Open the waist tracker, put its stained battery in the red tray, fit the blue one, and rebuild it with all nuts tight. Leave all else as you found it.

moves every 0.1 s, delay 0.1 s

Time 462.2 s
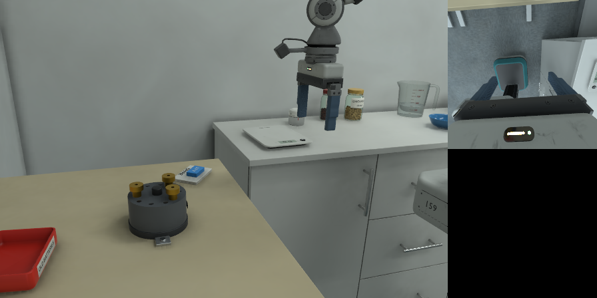C519 R551554449500600500472500596110e627444431

hold
B502500500
B508500500
B517500500
B525500500
B532500500
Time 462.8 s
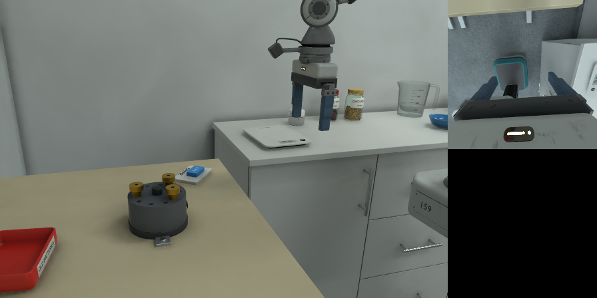C519 R547554448500600500472500596110e623444430

B538500500
B543500500
B547500500
B550500500
B551500500
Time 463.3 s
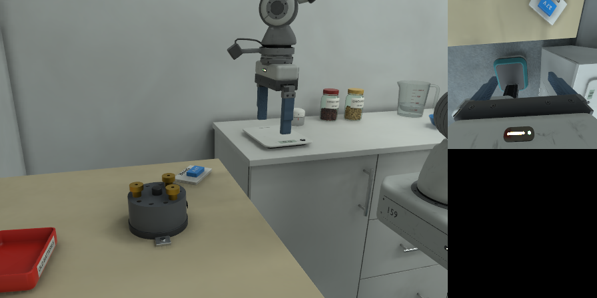C519 R525554441500600500472500596110e603444424

B550500500
B549500500
B546500500
B540500500
B534500500
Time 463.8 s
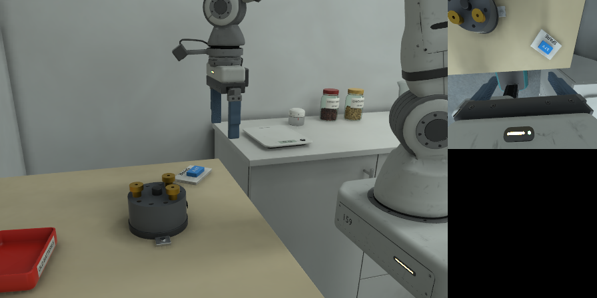C519 R499554434500600500472500596110e577444416

B528500500
B520500500
B512500500
hold
hold
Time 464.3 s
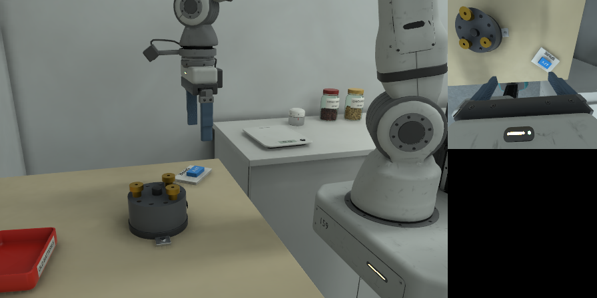C519 R488554430500600500472500596110e564444413

hold
R499495496500511500460
R497491492500524500460
R496490484500537501460
R494493477500547500460
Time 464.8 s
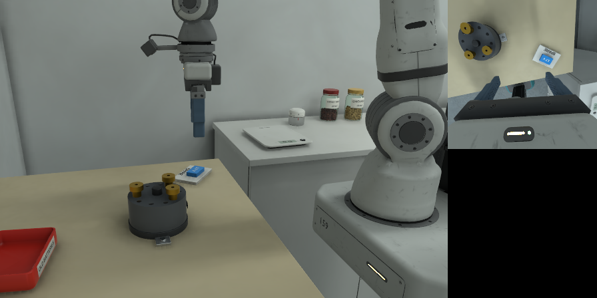C519 R488552428500600500496500600094e565444412

R492495471500551500460
R491497469500552500460
R492498468499552500462
R492500467499553501500
R491501467499553501500
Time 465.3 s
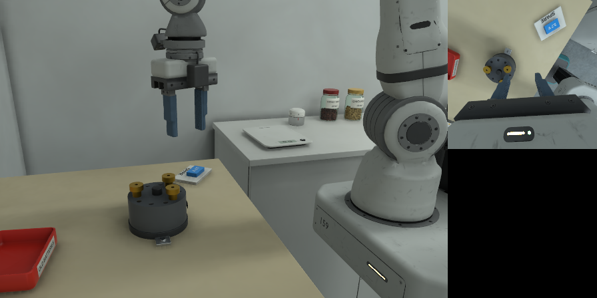C519 R483550412500600500580500560049e564444410

R491503468499553500500
R492505471499552500500
R493507475500552500500
R495509480500553500500
R496511486499551501500
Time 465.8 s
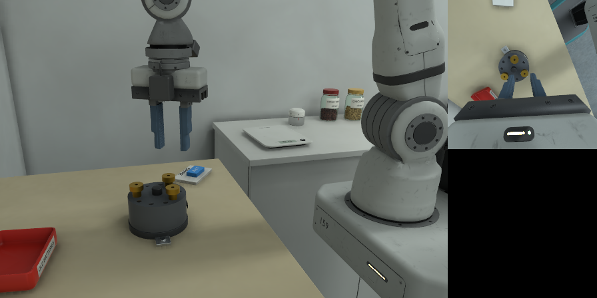C519 R479552396500600501594500466034e558445406

R498510492499542501500
R500509497499530500500
R500505499500516500500
hold
hold
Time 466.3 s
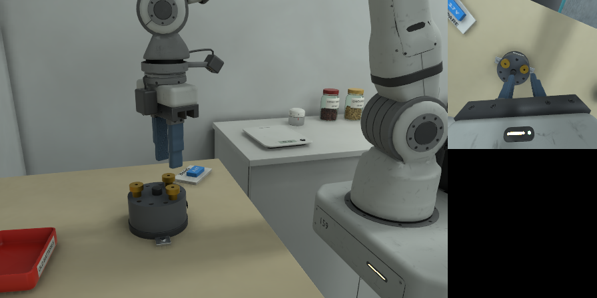C519 R478557393500600500561500420034e555446405

hold
R501509499
R503518498
R503520498
R503518499
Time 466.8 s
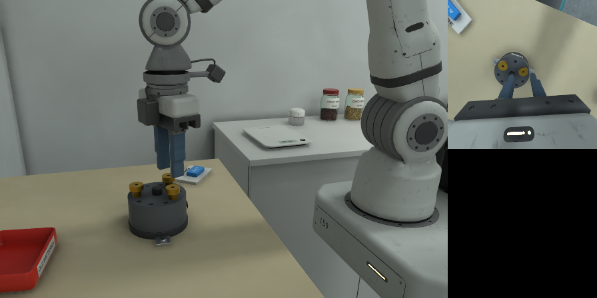C519 R479562393500600500561500421034e553447404

R502515500
R501513500
R500509500
R500505500
R500502500
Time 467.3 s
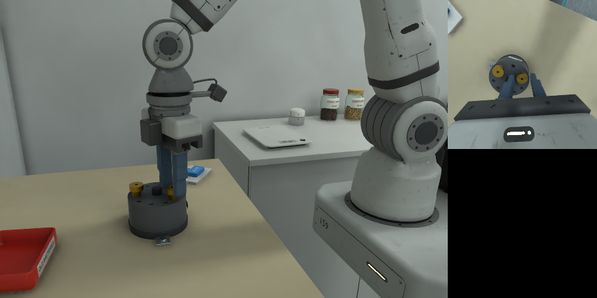C519 R480569392500600500561500421034e548448404

hold
hold
hold
R500500500500500500478
hold
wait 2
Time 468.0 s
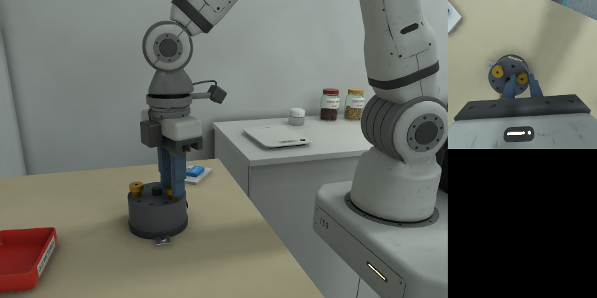C519 R479569392500600500561500421022e548448403

hold
hold
R501499500500491500500
R500499500500475500500
R500499500500459500500
R500499500500448500500
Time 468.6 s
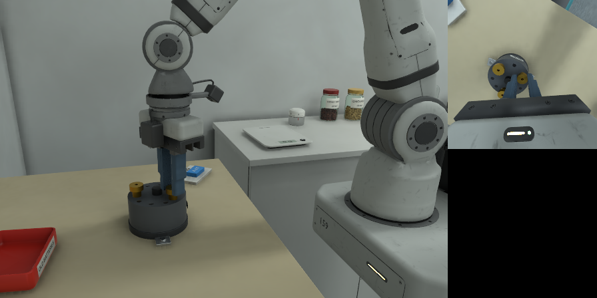C519 R479569392500600500574500432021e548448403

R500499500500443500500
R500499500500441500500
R500499500500441500500
R500499500500441500500
R500499500500441500500
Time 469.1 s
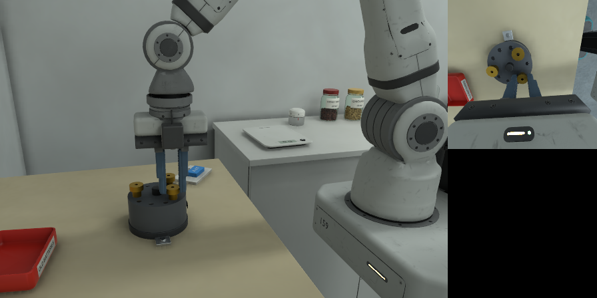C519 R480569392500600500595500530021e548448404

R500499500500441500500
R500499500501441501500
R500499500501441501500
R500499500501441500500
R500499500501441500500
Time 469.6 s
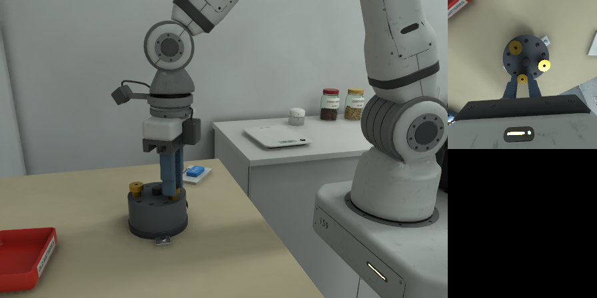C519 R480569392499600500515500599021e548448404

R500499500501441500500
R500499500501441500500
R500499499501441500500
R500499499501441500500
R500499499500441501500
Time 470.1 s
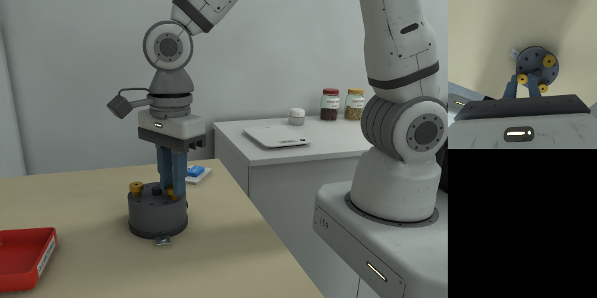C519 R480569393500600500418500558021e548448404

R500499499500441501500
R500499499500441500500
R500499499500441500500
R500499499500441500500
R500499499501441501500
